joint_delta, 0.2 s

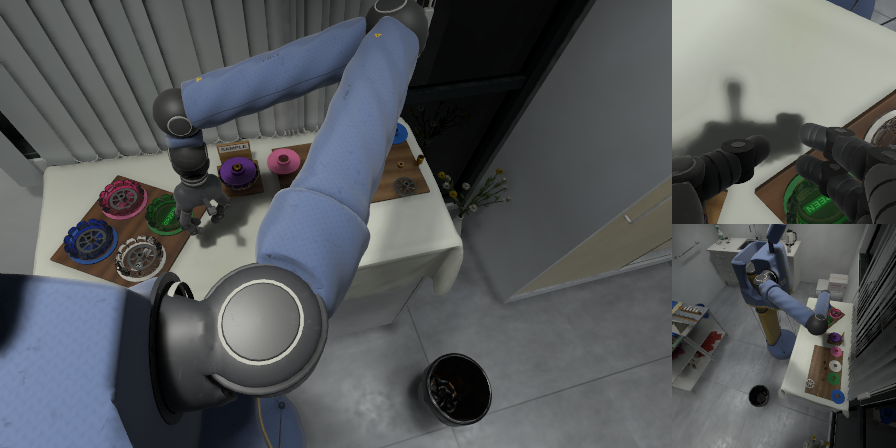R joints 96 32 -111 131 -69 -7 74, 517 -73 1015, -2 7 -100, -39 92 8, 23, tips 0 -23 177, 15 22 178, -15 22 178. Torso joints 859. Base. Camera -48 -267 1908, 50 -14 -86, -16 -99 7

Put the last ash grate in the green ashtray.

R506585489501495505437499t500499500i500500500m500500500 B500500500
